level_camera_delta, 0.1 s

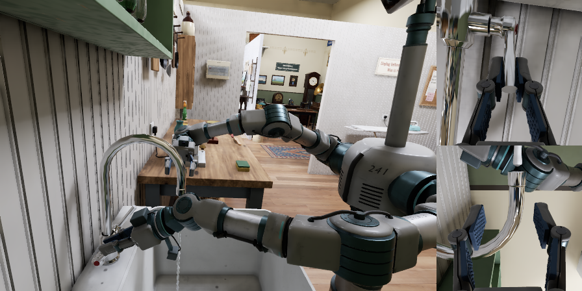R -90 245 603, 6 21 -98, 100 4 7, 55. L -228 389 457, -87 49 2, 3 10 -99, 12. Base. Camera 1352, 2 27 96, 100 -8 0

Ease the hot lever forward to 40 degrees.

R508493482497491495500 L503499500500500499495 B500500500
